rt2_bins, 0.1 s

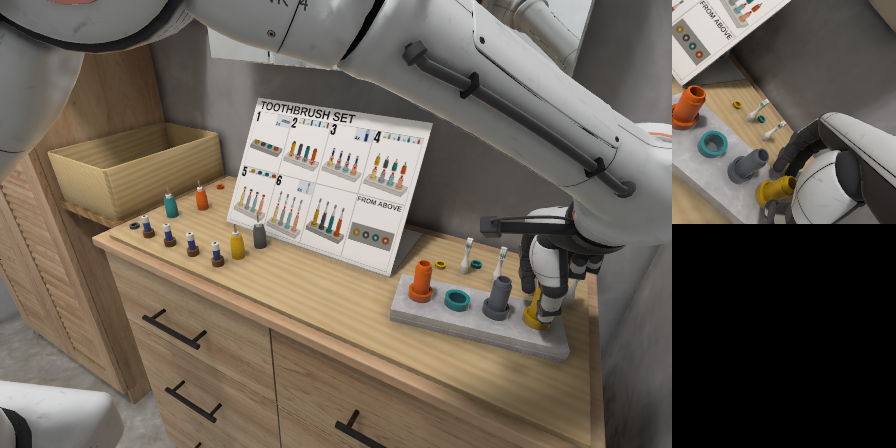R 395 -658 87, 6 -16 -98, 99 -14 9, 40, tips 21 36 177, 34 97 178, 9 97 178, -14 57 89, -31 56 82. Camera -77 -392 455, 87 9 -49, 11 -99 2

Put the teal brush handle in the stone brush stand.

0 128 128 131 128 128 128 180 128 128 128 128 128 128 128 128 128 128 128 129 128 128 128
